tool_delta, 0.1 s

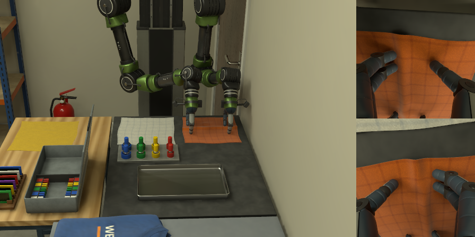R 79 1031 1891, 0 100 2, -3 -2 100, 55, tips 0 -37 145, 12 35 147, -12 36 146. L 250 1031 1892, 0 100 1, 2 1 -100, 53, tips 0 32 146, 12 -39 146, -12 -37 147. Base. Camera 1868, 1 46 89, 100 -2 0

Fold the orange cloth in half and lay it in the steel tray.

R501499504500500500487t500512498i500491498m500491498 L500499504500500500485t500495500i500499500m500502500 B500500500
